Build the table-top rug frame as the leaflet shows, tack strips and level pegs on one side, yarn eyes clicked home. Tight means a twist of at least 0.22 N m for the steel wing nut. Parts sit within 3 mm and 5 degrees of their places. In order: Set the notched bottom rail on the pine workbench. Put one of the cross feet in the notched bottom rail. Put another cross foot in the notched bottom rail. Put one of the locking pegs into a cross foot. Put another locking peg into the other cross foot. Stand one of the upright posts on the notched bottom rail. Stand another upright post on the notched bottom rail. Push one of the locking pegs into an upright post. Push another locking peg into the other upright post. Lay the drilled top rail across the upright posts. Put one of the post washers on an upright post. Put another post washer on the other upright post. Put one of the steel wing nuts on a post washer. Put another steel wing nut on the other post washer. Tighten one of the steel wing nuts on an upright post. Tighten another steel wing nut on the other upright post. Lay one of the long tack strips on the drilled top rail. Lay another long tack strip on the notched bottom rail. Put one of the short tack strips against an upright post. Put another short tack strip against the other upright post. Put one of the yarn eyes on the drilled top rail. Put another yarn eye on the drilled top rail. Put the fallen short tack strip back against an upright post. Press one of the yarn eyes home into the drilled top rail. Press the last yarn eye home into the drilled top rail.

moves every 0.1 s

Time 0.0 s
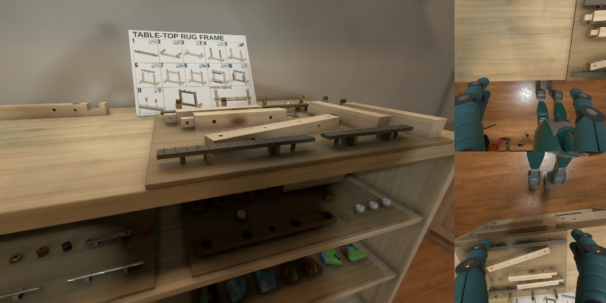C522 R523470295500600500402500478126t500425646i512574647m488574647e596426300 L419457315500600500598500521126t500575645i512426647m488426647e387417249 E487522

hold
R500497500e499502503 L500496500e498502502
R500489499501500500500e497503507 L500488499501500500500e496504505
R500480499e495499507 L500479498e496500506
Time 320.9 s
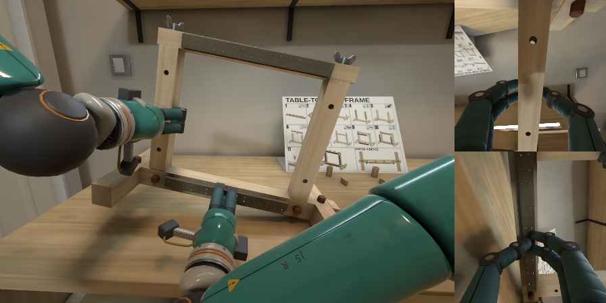C516 R499547340509496599519402494000t500493644i512511646m488506644e557510281 L471507350513501599403480513030t500524645i512477646m488477646e412452284 E500515

R501500503i500494498m500499500
R500500503t500502499m500501500
R500500503t500504498i500493497m500499499
Rt500505498i500492497m500498499
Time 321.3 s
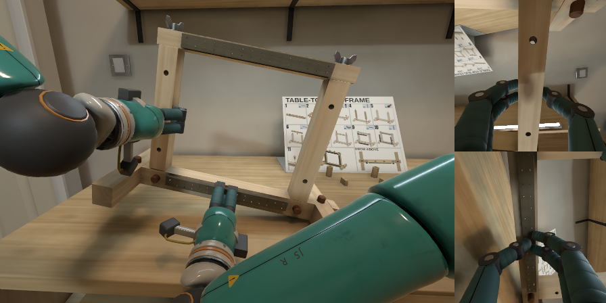C516 R499547341509496599519402494000t500493643i512511647m488506644e557510282 L471507350513501599403480513030t500524645i512477646m488477646e412452284 E500515

Rt500506497i500491496m500496499
Rt500507497i500490496
hold
Rm500496498
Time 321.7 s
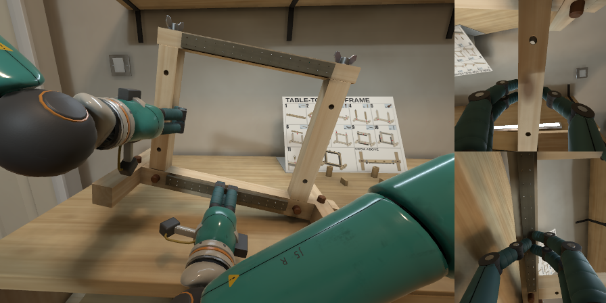C516 R499547341509496599519402494000t500493643i512511647m488507645e557510282 L471507350513501599403480513030t500524645i512477646m488477646e412452284 E500515

Rt500503499i500493497m500499500
Rt500496501i500499499m500504501
Rt500491502i500503499m500508502
Rt500490503i500504500m500509502
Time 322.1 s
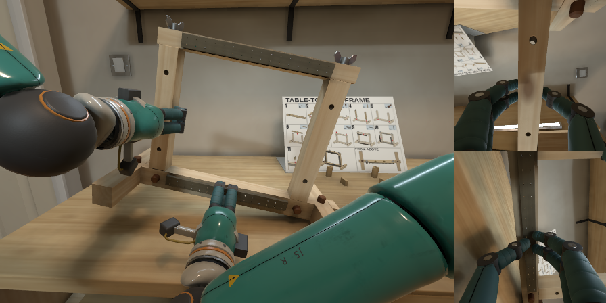C516 R499548341509496599519402494006t500489644i512513646m488511646e557510282 L471507350513501599403480513030t500524645i512477646m488477646e412452284 E500515

Rt500490503i500504500
Rt500496501i500502500
R500499500t500499500
R500499499m500504502
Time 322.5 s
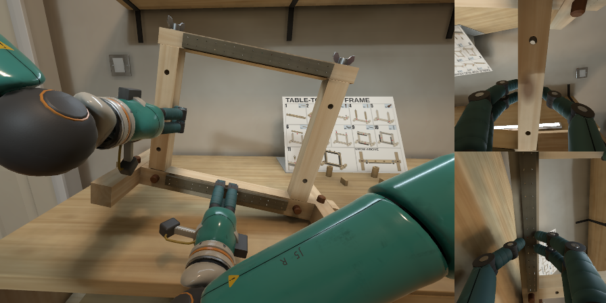C516 R499548341509496599519402494014t500483646i512515646m488513646e557510282 L471507350512501599403480512030t500523645i512477646m488477646e412451284 E500515

Rt500501500m500505502
R500500499m500502501
Rm500499500
R500500498
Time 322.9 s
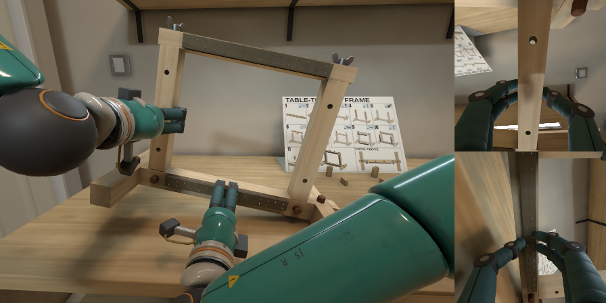C516 R499548341509496599519402494015t500484646i512515646m488516647e557510281 L471507350512501599403480512030t500523645i512477646m488477646e412452284 E500515

Re499497501
R500500498
hold
R500500498
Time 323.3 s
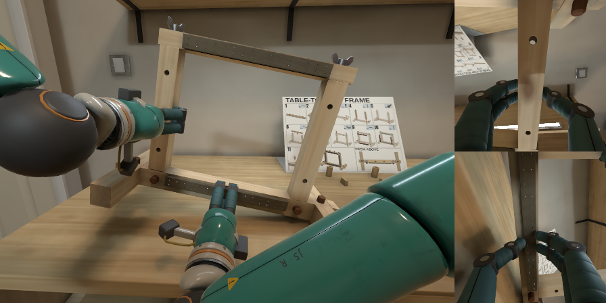C516 R499548340509496599519402494014t500484646i512515646m488515647e557510282 L471507350512501599403480512030t500523645i512477646m488477646e412452284 E500515

R500500498
R500500497
R500500496
R499500496
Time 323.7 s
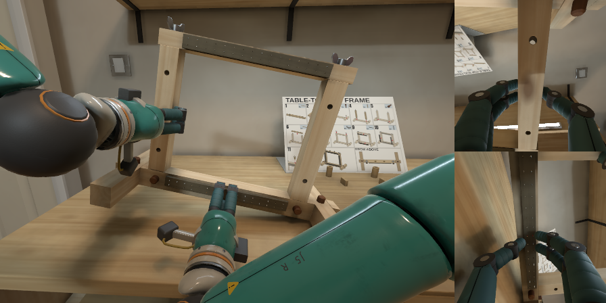C516 R499548339509496599519402494014t500484646i512515646m488515647e557510282 L471507350512501599403480512030t500523645i512477646m488477646e412452284 E500515

hold
R500499499
hold
hold
R500500494 L497503500500500499500
